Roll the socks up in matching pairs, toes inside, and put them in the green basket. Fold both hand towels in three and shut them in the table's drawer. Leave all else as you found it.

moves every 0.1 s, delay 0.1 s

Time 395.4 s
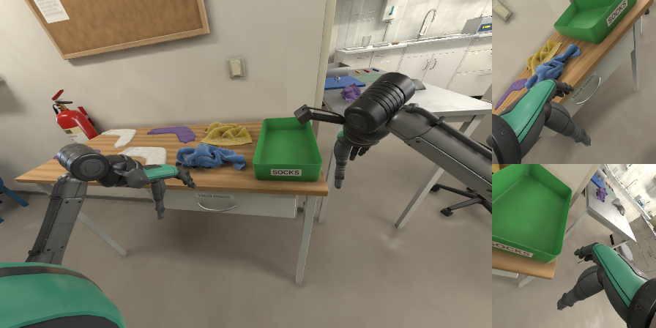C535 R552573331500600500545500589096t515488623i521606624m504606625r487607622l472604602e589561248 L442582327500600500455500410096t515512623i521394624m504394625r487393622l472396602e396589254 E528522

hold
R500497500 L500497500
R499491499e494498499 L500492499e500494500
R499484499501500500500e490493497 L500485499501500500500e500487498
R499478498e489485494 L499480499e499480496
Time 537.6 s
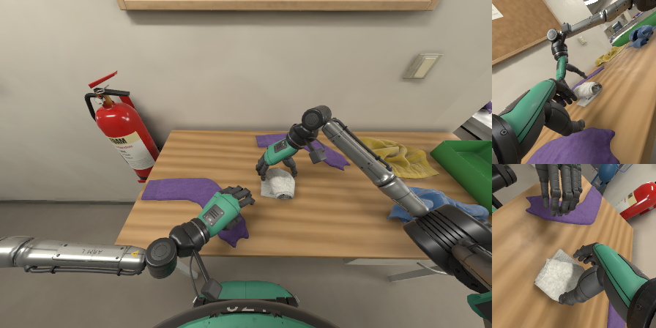C549 R528610329518598499402518503088t515496624i521598625m504598625r488599622l473596607e593580271 L500609300541579546447561442044t515483625i521424625m504424625r487424621l472421609e386560259 E500543

R506499500500500515500t500496500i500503500m500505501r500504500l499506497
R506499500501501513500m500503500
R505500500501501510500t500497499i500503499m500503500r500504500l499505497
R504500500500500508500
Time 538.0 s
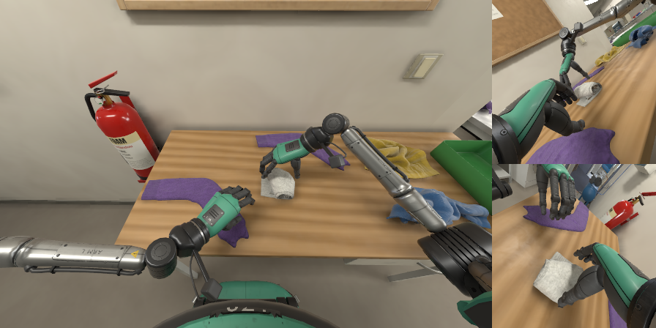C549 R530609329497600500400497504096t515491624i521603625m504603625r487603622l472600605e598582263 L500609300541579546447561442044t515483625i521424625m504424625r487424621l472421609e386560259 E500543

hold
hold
hold
hold
R503502498500501502500
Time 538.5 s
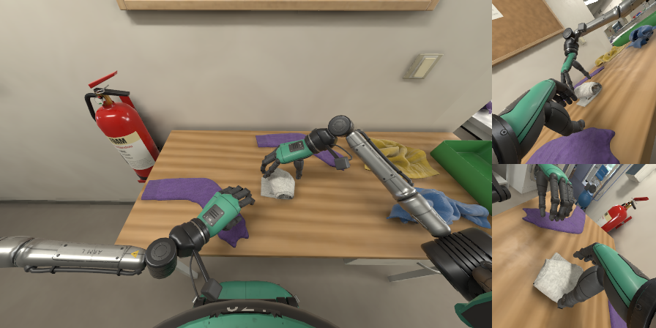C549 R530610329491600500400491504096t515489623i521600626m504604625r487605622l472600605e599583261 L500609300541579546447561442044t515483625i521424625m504424625r487424621l472421609e386560259 E500543

R507505497501502505500r500499500
R509507497501502507500
R510509497501502507500t500503501i500502499m500498500r500498500l500501499
R508510498501502507500r500498500
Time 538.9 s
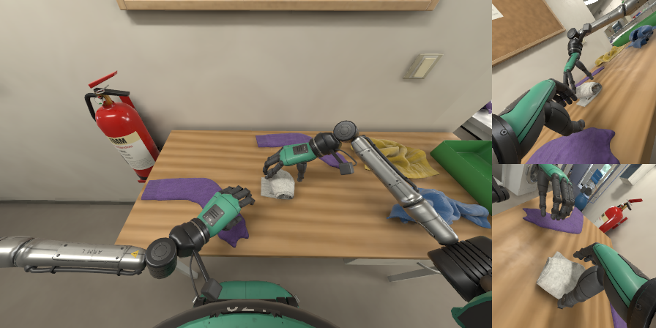C549 R532611328485599501401485506096t515489623i521600626m504604625r487604622l472600605e601584257 L500609300541579546447561442044t515483625i521424625m504424625r487424621l472421609e386560259 E500543

R506511499500501506500t500505501m500498500l499500500
R504511499500500505500i500501499m500496500r500496500
R503510500501500504500t500503500i500502499m500496500r500496500l499501500
R502507500500500503500
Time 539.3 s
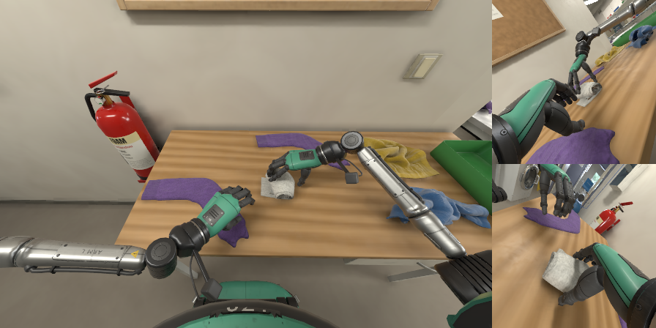C549 R535616328476597502403476507090t515495625i521597627m504601625r487601622l472597606e602586252 L500609300541579546447561442044t515483625i521424625m504424625r487424621l472421609e386560259 E500543

R501504500500500502500
Rr500499500
R500501500t500502500i500508498r500497500l500498501
Rt500507501i500505499m500498500
